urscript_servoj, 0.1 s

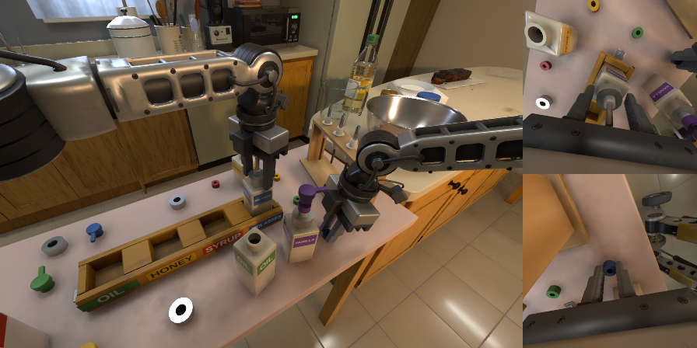R joints 105 61 -123 119 -86 60 143, 371 -222 19, 0 20 -98, -100 0 0, 20. L joints 99 -4 -94 65 -80 89 -170, 463 -82 128, 0 0 -100, -86 -52 0, 50. Torso joints 402. Base. Camera 123 -18 424, 75 -16 -64, -21 -98 0
servoj([1.8377, 1.0728, -2.1494, 2.0793, -1.4996, 1.0465, 2.4947]) # right
rq_move(209) # right
servoj([1.7203, -0.0757, -1.6466, 1.1384, -1.3978, 1.5581, -2.9603]) # left
rq_move(139) # left
set_torso([0.402])
set_base([0.000, 0.000, 0.0000])

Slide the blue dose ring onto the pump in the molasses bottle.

rq_move(217) # right
servoj([1.7198, -0.0751, -1.6460, 1.1386, -1.3988, 1.5586, -2.9691]) # left
set_base([0.000, 0.000, 0.0002])
